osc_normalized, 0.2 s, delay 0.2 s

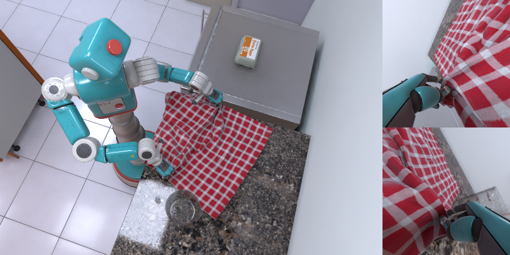R 347 139 962, 7 -8 -99, 75 66 0, 0, tips 15 38 76, 13 43 83, 4 22 79, -9 29 80, -18 31 73. L 118 406 960, -9 8 -99, -64 -77 0, 0, tips 15 -43 78, 16 -50 82, 4 -23 79, -8 -35 80, -18 -36 72. Camera 614 129 2122, -34 12 -93, 27 96 3

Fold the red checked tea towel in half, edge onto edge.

[0.003, 0.003, 0.057, 0.000, 0.000, 0.000, 1.00, 0.000, 0.000, 0.000, 0.000, 0.000, 0.000, 0.000, 0.000, 0.000, 0.000, 0.000, 0.000, 0.000, 0.000, 0.000, -0.004, -0.001, 0.058, 0.000, 0.000, 0.000, 1.00, 0.000, 0.000, 0.000, 0.000, 0.000, 0.000, 0.000, 0.000, 0.000, 0.000, 0.000, 0.000, 0.000, 0.000, 0.000]
